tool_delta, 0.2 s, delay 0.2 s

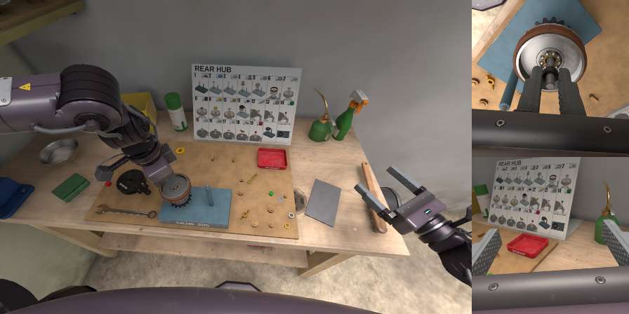R 359 408 258, -44 0 90, 90 0 44, 110. L -175 435 274, 12 99 9, -56 0 83, 17. Base. Camera 622, 0 78 63, 100 0 0

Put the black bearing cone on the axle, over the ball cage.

R500500500 L503500519500500500492 B500500500
